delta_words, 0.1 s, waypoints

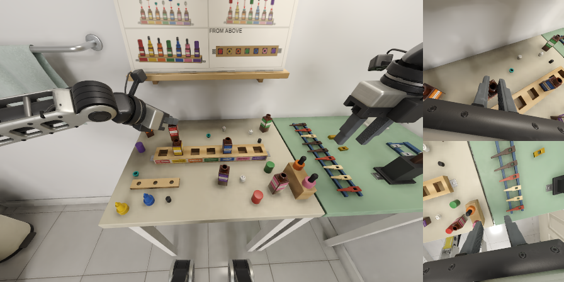R 318 221 229, 0 100 0, 100 0 0, 42. L -130 275 371, 43 66 62, 82 0 -57, 17. Base. Head 0 45. Camera 393, 0 71 71, 100 0 0

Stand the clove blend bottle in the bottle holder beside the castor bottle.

R right 0 tipaway 0 L left 24 up 5 near 42 tipaway 1 cw 5 tipright 1 close 17 E497499
